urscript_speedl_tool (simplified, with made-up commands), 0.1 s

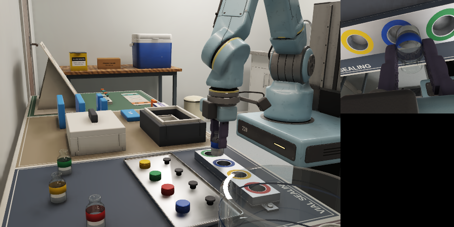R 116 234 711, 0 100 1, -34 -1 94, 28. Camera 308, 0 23 97, 100 -1 0

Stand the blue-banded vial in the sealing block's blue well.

speedl(in_tool([-0.023, -0.037, 0.011, 0.03, 0.02, 0.01]), a=5)
rq_move(255)
